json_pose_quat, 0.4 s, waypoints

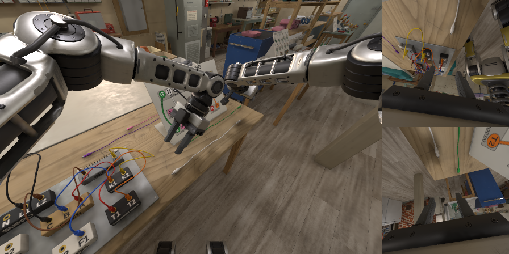R 649 -262 975, 49 -55 -67, 75 66 0, 49. L 365 55 976, -43 52 -74, -77 -64 0, 50. Base. Head 0 45. Camera 121 0 1296, 71 0 -71, 0 -100 0
{"right": {"position": [0.649, -0.262, 0.975], "rotation": [0.369, 0.374, 0.834, -0.166], "gripper": 0.049}, "left": {"position": [0.365, 0.055, 0.976], "rotation": [0.154, -0.844, 0.396, 0.328], "gripper": 0.050}, "base": [0.000, 0.000, 0.000], "head": [0.002, 0.785]}

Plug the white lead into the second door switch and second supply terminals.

{"right": {"position": [0.649, -0.262, 0.896], "rotation": [0.370, 0.374, 0.835, -0.165], "gripper": 0.050}, "left": {"position": [0.367, 0.053, 0.895], "rotation": [0.173, -0.828, 0.387, 0.368], "gripper": 0.051}}
